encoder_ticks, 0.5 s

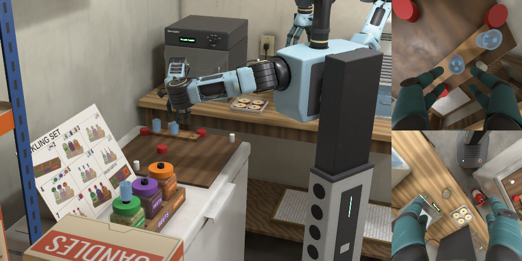R joints -8 133 37 119 -41 88 136, 348 -219 358, 0 0 -100, 0 100 0, 112, tips 19 -66 131, 19 66 131, -19 66 131, -19 -66 131. L joints 66 52 -67 90 -105 93 31, 515 282 94, 0 0 -100, 100 -8 0, 46, tips 19 31 131, 19 -31 131, -19 -31 131, -19 31 131. Torso joints 734. Base. Camera -1202 1355 905, 76 -51 -40, -56 -83 0
1962,3561,2474,3399,1582,3051,3592,112,19,-66,131,19,66,131,-19,66,131,-19,-66,131,2794,2635,1288,3074,854,3110,2396,46,19,31,131,19,-31,131,-19,-31,131,-19,31,131,734,0,0,2048

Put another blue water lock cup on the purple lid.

1962,3561,2474,3399,1582,3051,3592,112,19,-66,131,19,66,131,-19,66,131,-19,-66,131,2770,2630,1277,3061,839,3079,2390,46,19,31,131,19,-31,131,-19,-30,131,-19,31,131,734,0,0,2048
